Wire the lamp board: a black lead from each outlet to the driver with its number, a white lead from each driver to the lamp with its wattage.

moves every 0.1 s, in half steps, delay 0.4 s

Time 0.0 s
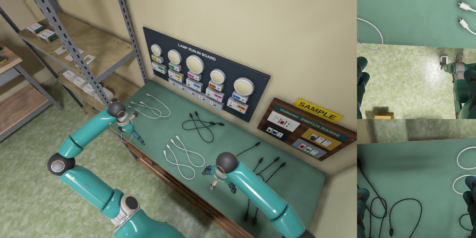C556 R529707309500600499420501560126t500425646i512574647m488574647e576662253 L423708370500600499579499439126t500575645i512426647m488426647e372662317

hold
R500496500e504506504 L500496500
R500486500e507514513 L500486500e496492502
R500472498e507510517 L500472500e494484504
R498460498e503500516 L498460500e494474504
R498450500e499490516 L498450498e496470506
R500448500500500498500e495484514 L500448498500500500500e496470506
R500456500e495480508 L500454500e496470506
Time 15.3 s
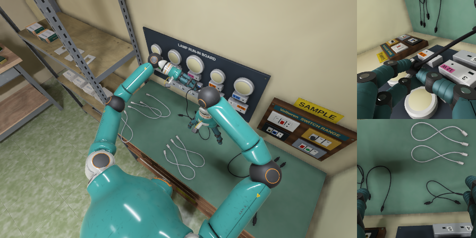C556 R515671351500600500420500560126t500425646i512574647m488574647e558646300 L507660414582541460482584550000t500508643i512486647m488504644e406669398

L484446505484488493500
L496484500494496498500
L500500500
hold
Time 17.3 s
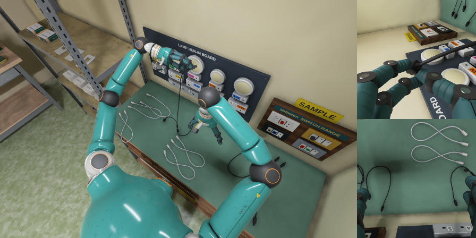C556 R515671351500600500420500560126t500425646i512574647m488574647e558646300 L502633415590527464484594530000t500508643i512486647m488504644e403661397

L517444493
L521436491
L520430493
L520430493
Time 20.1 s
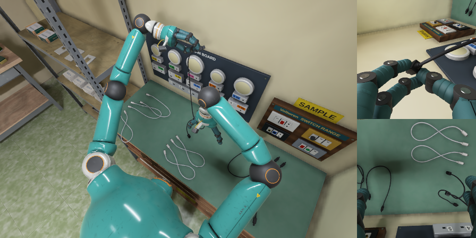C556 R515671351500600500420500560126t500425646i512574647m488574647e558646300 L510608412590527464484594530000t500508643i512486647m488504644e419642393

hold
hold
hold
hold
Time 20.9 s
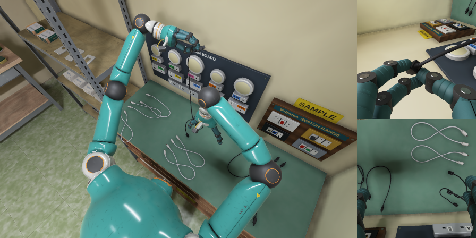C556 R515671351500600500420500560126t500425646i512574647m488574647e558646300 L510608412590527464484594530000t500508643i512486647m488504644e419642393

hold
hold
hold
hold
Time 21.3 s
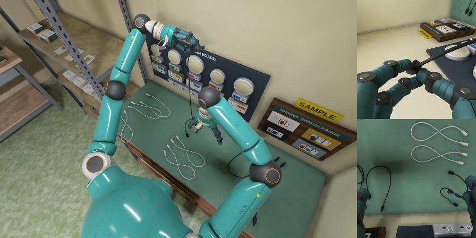C556 R515671351500600500420500560126t500425646i512574647m488574647e558646300 L510608412590527464484594530000t500508643i512486647m488504644e419642393

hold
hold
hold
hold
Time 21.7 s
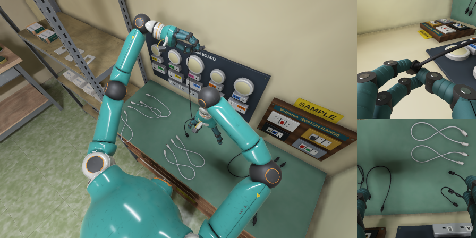C556 R515671351500600500420500560126t500425646i512574647m488574647e558646300 L510608412590527464484594530000t500508643i512486647m488504644e419642393

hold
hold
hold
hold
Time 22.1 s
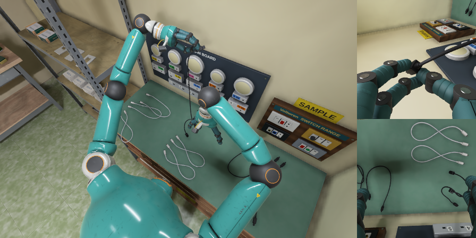C556 R515671351500600500420500560126t500425646i512574647m488574647e558646300 L510608412590527464484594530000t500508643i512486647m488504644e419642393

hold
L494502494502498504500
L491506487503496508500
L489518489505490516500
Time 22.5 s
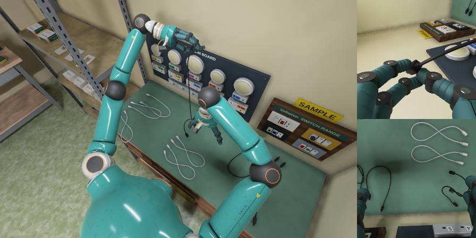C556 R515671351500600500420500560126t500425646i512574647m488574647e558646300 L510608412590527464484594530000t500508643i512486647m488504644e419642393

L486534495506488526500
L482552505506486530500
L477568516502486532500
L470582528498486528500
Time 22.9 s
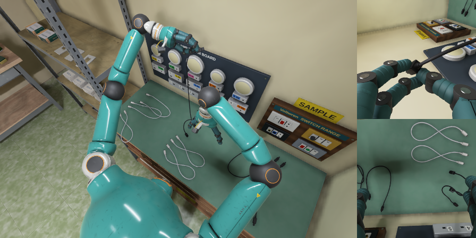C556 R515671351500600500420500560126t500425646i512574647m488574647e558646300 L508611410589534469476592531000t500508643i512486647m488504644e415642393

L466588534496486524500
L459590537493486518500
L457586537491488511500
L457586539487488507500
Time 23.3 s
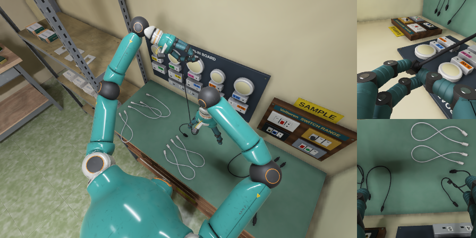C556 R515671351500600500420500560126t500425646i512574647m488574647e558646300 L503625414582554479453583529000t500508643i512486647m488504644e409643394

L455584541486488503500
L453584541486488501500
L453584543486486497500
L453584543484484495500
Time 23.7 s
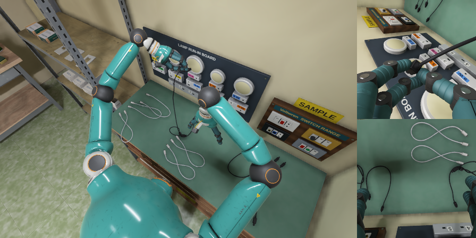C556 R515671351500600500420500560126t500425646i512574647m488574647e558646300 L494645422578560483442580518000t500508643i512486647m488504644e398651395

L451582543484484493500e451548491
L451582543485484491500e451546487
L449584543483484489500
L449582543483482487500t500484492i500519492
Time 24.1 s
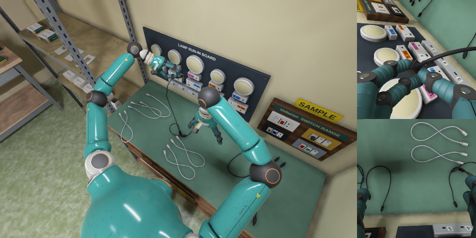C556 R515671351500600500420500560126t500425646i512574647m488574647e558646300 L483664432581557485443582502000t500508643i512486647m488504644e386660394

L449582543483480485500
L449584545483480483500
L449582545483478481500
L451580545483478481500
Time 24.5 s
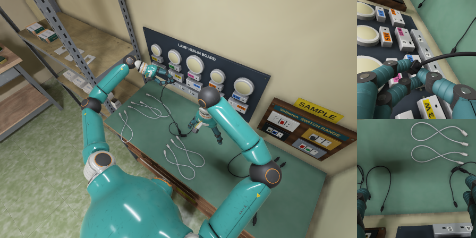C556 R515671351500600500420500560126t500425646i512574647m488574647e558646300 L472682442587548489451586485000t500508643i512486647m488504644e376670391

L453580543481476481500
L457576541481476479500
L459572541483476479500
L465564538483476479500
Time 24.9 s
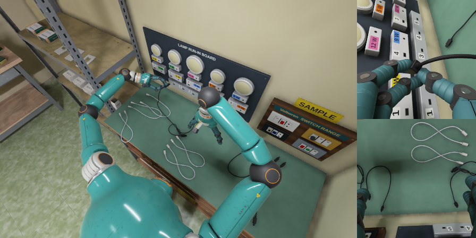C556 R515671351500600500420500560126t500425646i512574647m488574647e558646300 L461700452594534498467588466000t500508643i512486647m488504644e370681388

L474556534485476479500
L486540527487478481500
L499528520489484485500
L503512510494492494500
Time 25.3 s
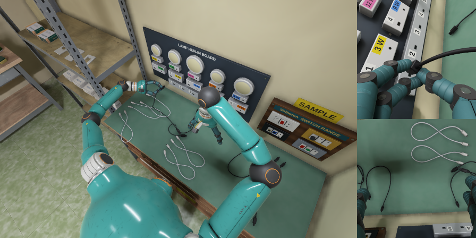C556 R515671351500600500420500560126t500425646i512574647m488574647e558646300 L452715461597520512489586450000t500508643i512486647m488504644e369693385

L502504504
L500500500500498500500
hold
hold
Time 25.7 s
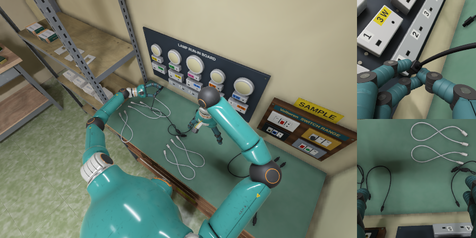C556 R515671351500600500420500560126t500425646i512574647m488574647e558646300 L450722466597511523504582443000t500508643i512486647m488504644e371700383

hold
hold
L522500498501502492500
L546502497501504484500
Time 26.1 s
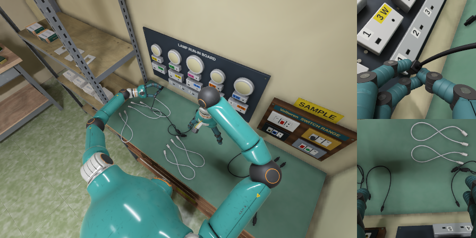C556 R515671351500600500420500560126t500425646i512574647m488574647e558646300 L450722466597511524505582443000t500508643i512486647m488504644e371701383

L558504500501504482500
L558502506501502484500
L546500507499502488500
L533500510499500492500
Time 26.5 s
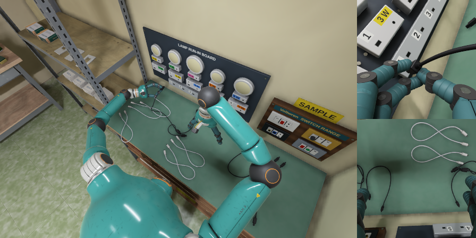C556 R515671351500600500420500560126t500425646i512574647m488574647e558646300 L455722466597505522509582443000t500508643i512486647m488504644e375704384

L521500511500500496500
L513502511
L507502509500500498500
hold
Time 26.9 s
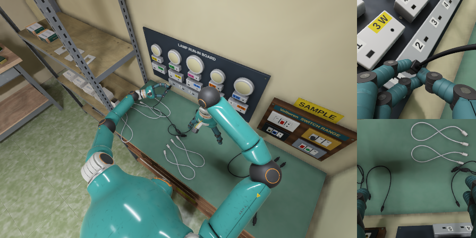C556 R515671351500600500420500560126t500425646i512574647m488574647e558646300 L466722467598495521516580443000t500508643i512486647m488504644e386707386

L500498500500500500500
L498498500
hold
hold
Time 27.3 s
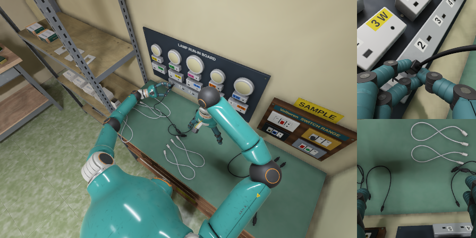C556 R515671351500600500420500560126t500425646i512574647m488574647e558646300 L468722469598494521517580443000t500508643i512486647m488504644e391707387

L502502500498500500500
L504502502498502498500
L506500506
L506500506
L506500506
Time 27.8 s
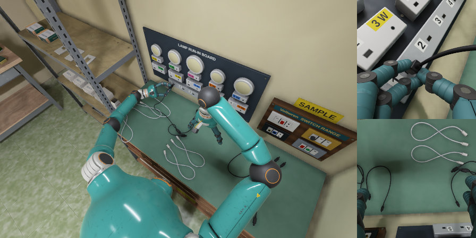C556 R515671351500600500420500560126t500425646i512574647m488574647e558646300 L468722469598494521517580442000t500508643i512486647m488504644e390707387

L505500508
L507500509
L507500509
hold
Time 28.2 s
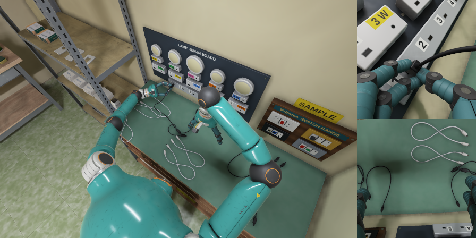C556 R515671351500600500420500560126t500425646i512574647m488574647e558646300 L469722470598494520517580442000t500508643i512486647m488504644e395706389

hold
hold
hold
hold
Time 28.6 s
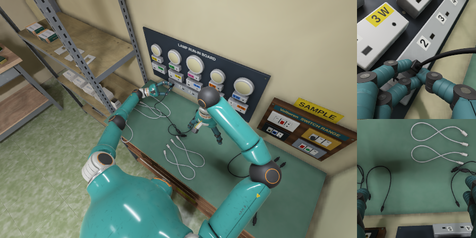C556 R515671351500600500420500560126t500425646i512574647m488574647e558646300 L469722471598493520517580442000t500508643i512486646m488504644e398705390

hold
hold
hold
hold
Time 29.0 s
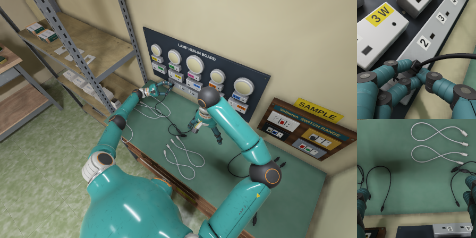C556 R515671351500600500420500560126t500425646i512574647m488574647e558646300 L469722471598493520517580442000t500508643i512486646m488504644e398705390

hold
L506500504
L508500507
L510500507
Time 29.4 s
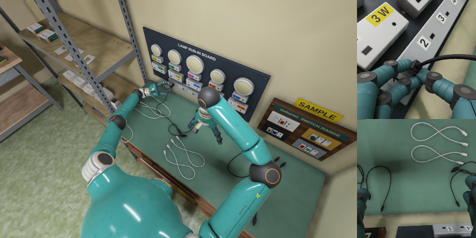C556 R515671351500600500420500560126t500425646i512574647m488574647e558646300 L469722471598493520517580442000t500508643i512486646m488504644e398705390

L510500507
L509498509
hold
L506500504
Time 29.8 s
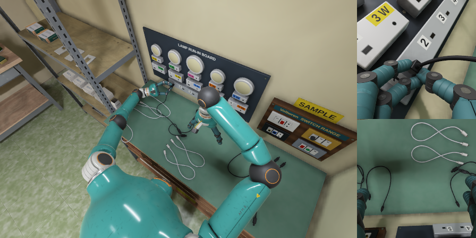C556 R515671351500600500420500560126t500425646i512574647m488574647e558646300 L470722472598493520517580442000t500508643i512486646m488504644e400704390

hold
hold
L507500509
hold
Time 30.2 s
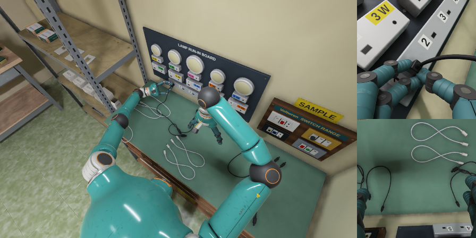C556 R515671351500600500420500560126t500425646i512574647m488574647e558646300 L470722472598493519517580442000t500508643i512486646m488504644e403703391

L507500509
hold
L502500502
L498500498t500487494i500513494m500508495
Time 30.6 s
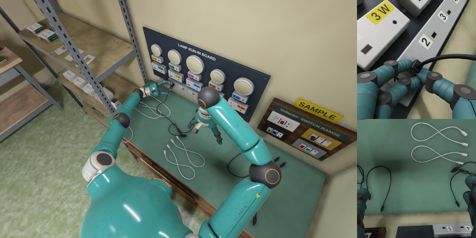C556 R515671351500600500420500560126t500425646i512574647m488574647e558646300 L470722473598493519517580442000t500509643i512487646m488504644e406701391

L500500498t500496498i500505498m500503498
L500500498t500501500i500499500m500499500
Lt500502500i500499500m500498500
Lt500503500i500498500m500497500
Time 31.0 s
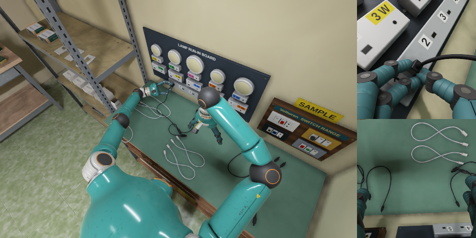C556 R515671351500600500420500560126t500425646i512574647m488574647e558646300 L470722472598494520517580442000t500509644i512487646m488504644e402703391

Lt500504500i500497500m500496500
Lt500506501i500494500m500488501
Lm500485502
Lt500504501i500499500m500481502
Li500503500m500481503
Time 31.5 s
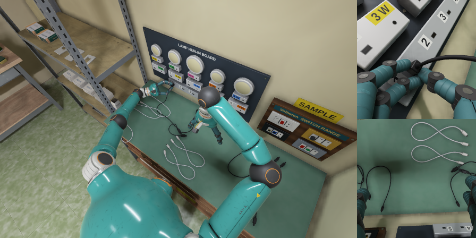C556 R515671351500600500420500560126t500425646i512574647m488574647e558646300 L470722472598494520517580442002t500512644i512484647m488501644e400704390

L500498500t500505501i500499500m500478503
L492498499m500479503
L484498499i500498500m500480503
L474496496t500502500m500483503
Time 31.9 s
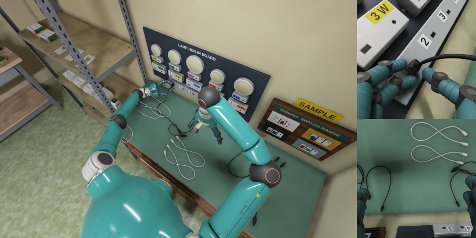C556 R515671351500600500420500560126t500425646i512574647m488574647e558646300 L470722472598494520517580442015t500517645i512480647m488490644e400704390

L466494494
L455486487m500502501
L445476480m500510500
L438464476m500512499
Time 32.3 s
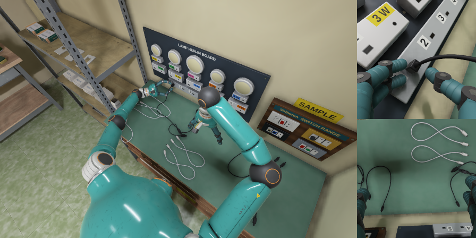C556 R515671351500600500420500560126t500425646i512574647m488574647e558646300 L468722471598494520517580442028t500521645i512479647m488473646e395705389

L438450472e414488470
L444442470
L452440471m500502500
L462444475
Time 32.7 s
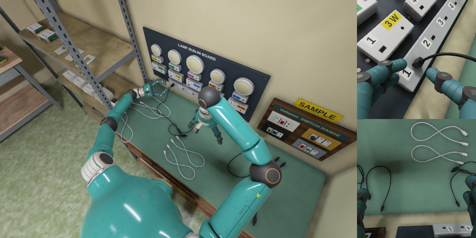C556 R515671351500600500420500560126t500425646i512574647m488574647e558646300 L457718468598494520517580442029t500522645i512479647m488473647e379705385

L475456480
L489476489
hold
hold
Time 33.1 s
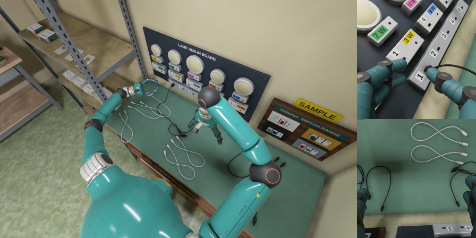C556 R515671351500600500420500560126t500425646i512574647m488574647e558646300 L445705462598494520517580442026t500522645i512479647m488478647e363699379

R501510478504500504500t500504500i500496500m500496500e524492470 L495504484502498502500
R503518450509500509500t500512500i500488500m500488500e549484435 L492506465506494506500
R507524424511500511500e560482410 L503508458513490513500
R508528412509500511500t500510499i500490499m500490499e559490402 L519514459517488519500
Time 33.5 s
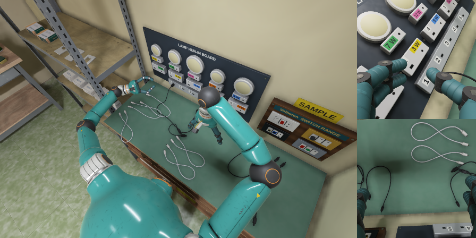C556 R515671351500600500420500560126t500425646i512574647m488574647e558646300 L443701460598494520517580442026t500522645i512479647m488479647e361697378

R510528406505500508500t500507499i500489499m500489499e551500405 L535520462520486523500
R512526405t500506500i500489500m500489500 L544520465522486524500
R515524403t500506500i500495500m500495500 L550524467520484523500
R517518403496498498500t500506500i500494500m500494500 L556520472522484524500
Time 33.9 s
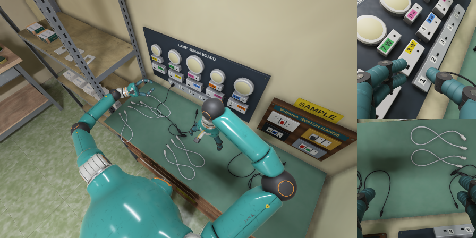C556 R516675339494600506420492560109t500436646i512562647m488562647e570643282 L443703453597499525514584448026t500522645i512479647m488479647e351695371

R518518405492500493500t500508500 L558524472522486526500
R518514411491500491500t500501501i500494500m500494500 L560524476520486525500
R515510425491500491500t500499500i500499500m500499500 L560522478520486525500
R512508443489500491500t500502500 L558520478520486525500
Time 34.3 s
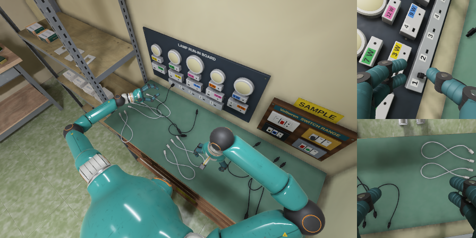C556 R519681318492599508420489559091t500444646i512552647m488552647e577644263 L453708446592511537503593464026t500522645i512479647m488479647e348691370

R506504468t500507500i500495500m500495500 L556522480518488525500
Rt500503500i500501500m500501500 L555524482518488527500e551478540
Ri500501500m500501500 L557526482518488529500e558502538
L560526478516488531500e566512539
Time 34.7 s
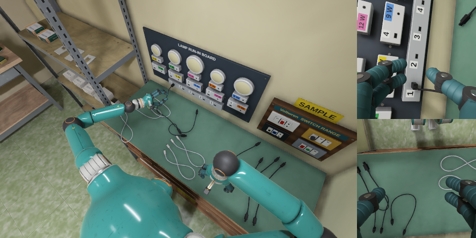C556 R522684299498600502420498560083t500447646i512547646m488547646e579643250 L466713440584521549487597479026t500522645i512479647m488479647e355679378

L560526478516490531500e570516537
L557522480514490531500
L555522482512490533500
L553522482512490535500
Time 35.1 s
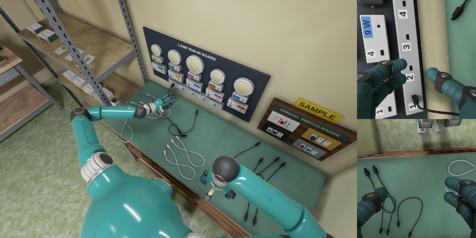C556 R523684297500600500420500560079t500451646i512547646m488547646e579643250 L479718436574530560469595491026t500522645i512479647m488479647e368678387

L549520483510490533500
L545520485508492533500
L543518487506492534500
L539518489504490534500
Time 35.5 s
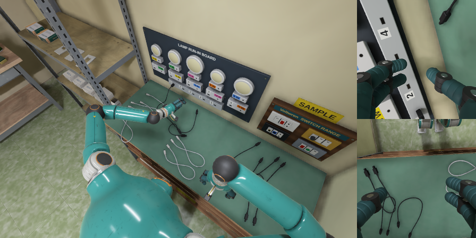C556 R523684297500600500420500560080t500451646i512547646m488547646e579643250 L491724431561540568447585498026t500522645i512479647m488479647e385683393

L535518490502488534500e590498504
L532518494500488534500e586494500
L530518498500490534500e583498494
L526522502498490532500e579500489
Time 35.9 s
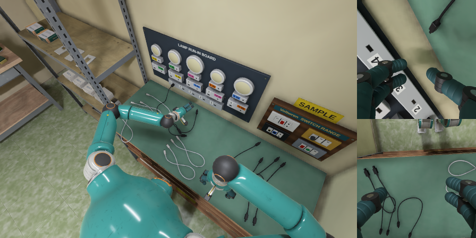C556 R523684297500600500420500560080t500451646i512547646m488547646e579643250 L501728428545550574427568498026t500522645i512479647m488479647e404685396

L523524510498490526500
L519520515499492520500
L511512511499494512500
hold
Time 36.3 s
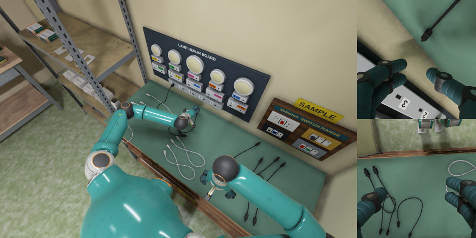C556 R523684297500600500420500560080t500451646i512547646m488547646e579643250 L507733427524559577412547492026t500522645i512479647m488479647e422685395

hold
hold
L503518512500504500500i500501500m500501500
L506534522500506500500t500496500i500504500m500504500
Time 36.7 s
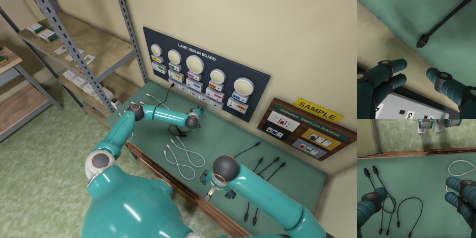C556 R523684297500600500420500560080t500451646i512547646m488547646e579643250 L510737429512562578407535487026t500522645i512479647m488479647e430685393

L506542522t500495499i500504499m500504499
L505542518500504498500t500497500i500503500m500503500
L503536512t500497499i500503499m500503499
L501528508500502500500t500492497i500507498m500507498
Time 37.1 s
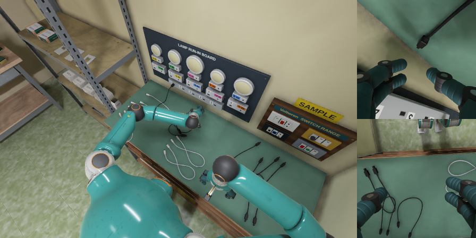C556 R523684297500600500420500560080t500451646i512547646m488547646e579643250 L511739431513562578407535488026t500522645i512480647m488479647e430687393

L502520502t500499500i500501500m500501500
L500514500t500496499i500503499m500503499
Lt500504502i500497501m500497501
L500502500
